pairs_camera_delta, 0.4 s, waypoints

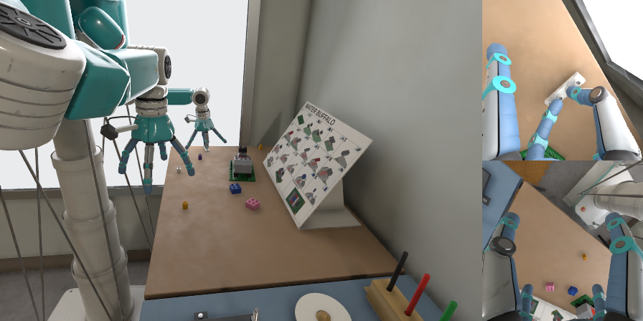R -181 21 578, -6 90 43, -5 -43 90, 126, tips 0 -73 123, 72 0 123, 0 72 123, -72 0 123. L -153 -68 1183, 4 89 45, -31 -42 86, 11, tips 0 16 123, 85 0 118, 0 -9 124, -86 0 117. Base. Camera 478, 6 -90 -42

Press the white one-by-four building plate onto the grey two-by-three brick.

R: position x=+0 y=+0 z=+0 | L: position x=+19 y=-28 z=-16 rotation rx=-0.1 ry=-5.4 rz=-2.7 grip=-11 thumb thumb_x=+0 thumb_y=-14 thumb_z=-7 index index_x=+0 index_y=+0 index_z=+0 middle middle_x=+0 middle_y=+22 middle_z=-14 ring ring_x=-1 ring_y=+0 ring_z=+0 | base forward=+0 left=+0 turn_left=+0.0
